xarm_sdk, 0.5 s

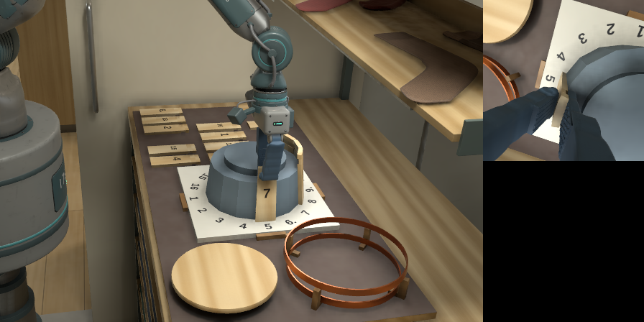R 584 -202 123, 0 -11 -99, -7 99 -11, 8. Base. Camera 347 -1234 701, 16 87 -46, 99 -15 5
arm.set_servo_cartesian([584.0, -201.7, 122.8, -173.7, -0.4, -176.0])
arm.set_gripper_position(80)
base.move(0.0, 0.0, 0.0)

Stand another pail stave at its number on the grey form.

arm.set_servo_cartesian([586.3, -205.1, 133.8, -173.7, -0.5, -174.4])
arm.set_gripper_position(2)
